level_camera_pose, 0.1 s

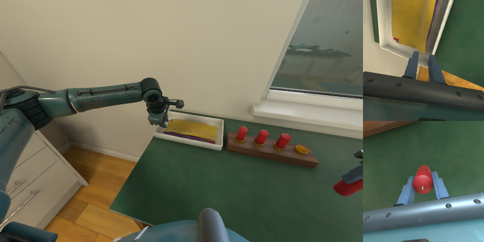R 472 340 172, 4 99 13, 96 0 -27, 34. L -74 373 454, 11 93 36, -25 38 -89, 21. Base. Camera 481, 0 62 78, 100 0 0
R618585293504599513596500473034 L481593363511593536475538411021 B500500500

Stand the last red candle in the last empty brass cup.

R620585304504599513596500473028
